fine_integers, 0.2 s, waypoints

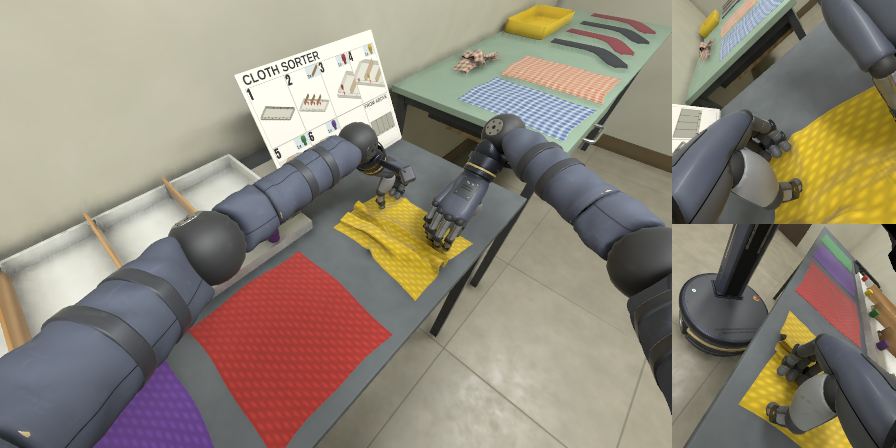R 561 -242 13, -2 1 -100, -71 71 2, 35, tips 15 22 124, 21 72 125, 4 72 126, -12 73 122, -27 74 109. L 682 -125 13, 1 -2 -100, -71 71 -2, 35, tips 15 -22 124, 21 -72 125, 4 -72 125, -13 -73 122, -28 -75 109. Base. Head 0 47. Camera 130 0 518, 68 0 -73, 0 -100 0
56055,-24184,1261,11982,-28927,-287,3484,1470,2207,12442,2083,7165,12509,403,7218,12568,-1232,7256,12187,-2734,7441,10924,68202,-12483,1332,-11969,28985,-308,3536,1516,-2160,12443,2100,-7197,12508,410,-7195,12500,-1252,-7311,12204,-2759,-7487,10927,0,0,0,16,8201

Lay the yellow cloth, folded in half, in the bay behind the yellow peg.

56021,-24224,659,11950,-28936,-220,3482,1481,2208,12452,2079,7200,12550,403,7151,12474,-1236,7285,12109,-2724,7494,10924,68219,-12425,754,-11962,28982,-267,3569,1528,-2126,12449,2097,-7217,12512,408,-7172,12503,-1256,-7343,12201,-2750,-7471,10927,1,0,-5,19,8200
